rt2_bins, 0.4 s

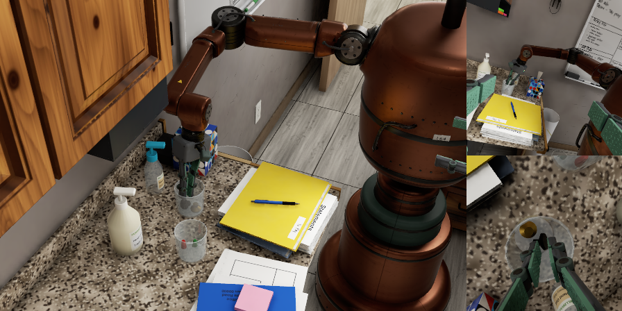R 531 -574 67, 20 -5 -98, 91 -37 20, 14. L 443 63 397, -12 -99 -7, -99 11 8, 138. Camera 1582 31 1192, -71 -31 -63, -41 91 1

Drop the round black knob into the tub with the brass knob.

0 123 140 170 119 122 128 228 128 128 128 128 128 128 0
